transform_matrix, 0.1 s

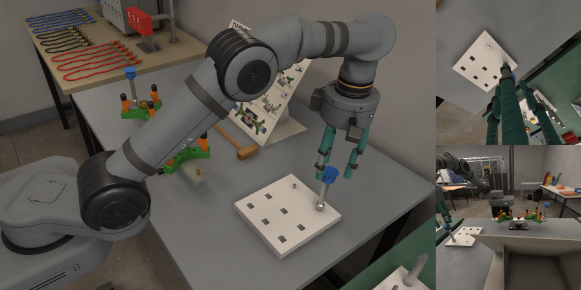R 627 -202 1013, 1 0 -100, 100 -1 1, 58. Base. Camera 108 -520 1523, 43 65 -63, 83 -56 0
matrix: 0.012 1.000 0.008 0.627 1.000 -0.012 -0.005 -0.202 -0.005 0.008 -1.000 1.013; gripper: 0.058
base: 0.000 0.000 0.000

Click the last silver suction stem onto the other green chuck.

matrix: 0.003 1.000 0.008 0.627 1.000 -0.003 -0.005 -0.202 -0.005 0.008 -1.000 0.999
